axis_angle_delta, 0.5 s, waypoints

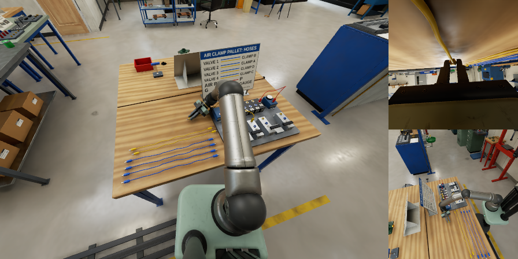R 591 175 25, -39 74 -55, -89 -46 0, 13. Base. Head 0 55. Camera 5 150 713, 58 0 -82, 0 -100 0

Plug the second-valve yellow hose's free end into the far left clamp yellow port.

position: -3.6 -7.7 6.7; rotation: -0.59 -0.47 0.66 33.6; gripper: 0.0
base: 0.0 0.0 0.0
